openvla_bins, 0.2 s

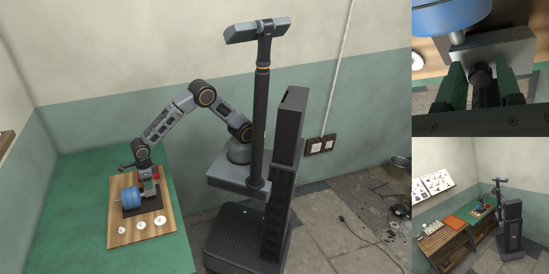R -259 203 1178, 5 83 56, -26 -53 81, 36. Base. Camera 931, -6 -82 -56

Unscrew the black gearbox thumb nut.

128 128 128 129 139 136 97 128 128 128
